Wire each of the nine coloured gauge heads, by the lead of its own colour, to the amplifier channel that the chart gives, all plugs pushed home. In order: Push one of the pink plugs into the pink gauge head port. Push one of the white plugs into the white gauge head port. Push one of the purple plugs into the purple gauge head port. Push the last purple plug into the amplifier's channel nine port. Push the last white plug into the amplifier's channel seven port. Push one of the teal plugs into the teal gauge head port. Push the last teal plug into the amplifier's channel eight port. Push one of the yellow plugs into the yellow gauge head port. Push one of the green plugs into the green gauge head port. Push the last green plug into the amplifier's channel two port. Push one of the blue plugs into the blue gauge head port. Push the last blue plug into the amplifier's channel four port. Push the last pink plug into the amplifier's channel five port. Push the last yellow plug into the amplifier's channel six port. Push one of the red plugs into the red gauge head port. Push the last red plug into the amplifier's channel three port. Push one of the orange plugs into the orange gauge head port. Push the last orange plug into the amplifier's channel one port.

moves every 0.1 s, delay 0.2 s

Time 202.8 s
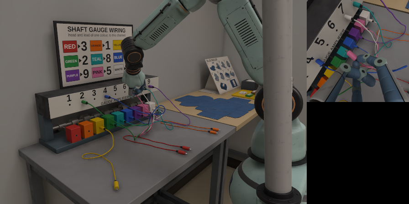C516 R477564503495578562575544451013t500527600i509501643m492499642e547465437

R483506516
R491503509
hold
hold
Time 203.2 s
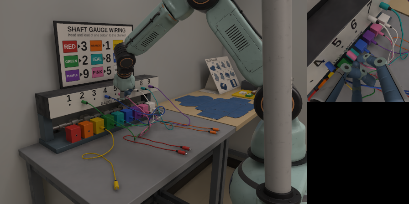C516 R467567511488577563582544462013t500527600i509501643m492499642e539471442

hold
hold
R498500502497500496500
R496500503494500493500
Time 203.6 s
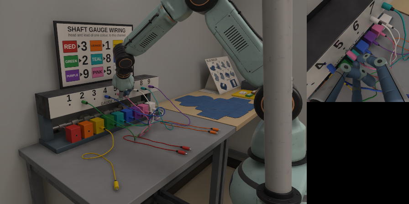C516 R465567512488576563581544462013t500527600i509501643m492499642e539471442

R496500503495500495500
R496500503
R497499503
R497499503
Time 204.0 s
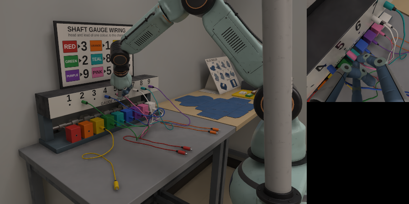C516 R464567513493580559584537460013t500527600i509501643m492499642e537474444

R498500502
hold
R499500501
hold
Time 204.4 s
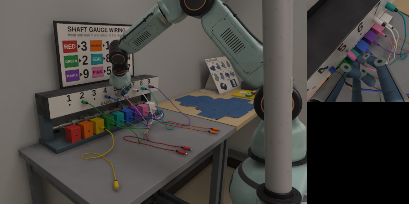C516 R463567514493581559584536460013t500527600i509501643m492499642e536474444

hold
R497500502
R495500504
R493499505
R492499506
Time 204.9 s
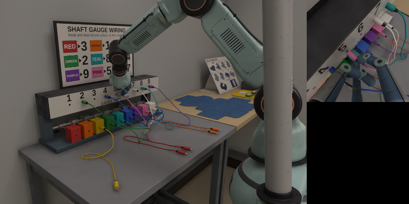C516 R463567514493581559584536460013t500527600i509502643m492500642e536475444

R492499506
R492500506500499500500
R494501505
hold
